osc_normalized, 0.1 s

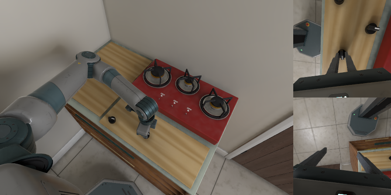R 360 -357 296, -1 0 -100, 0 100 0, 128. L 452 173 41, 0 0 -100, 85 52 0, 24. Base. Camera 256 -64 827, 36 43 -83, 77 -64 0

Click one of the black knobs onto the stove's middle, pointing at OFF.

[0.000, 0.000, 0.000, 0.000, 0.000, 0.000, -1.00, 0.000, 0.000, 0.000, 0.000, 0.000, 0.000, 0.62, 0.000, 0.000, 0.000]
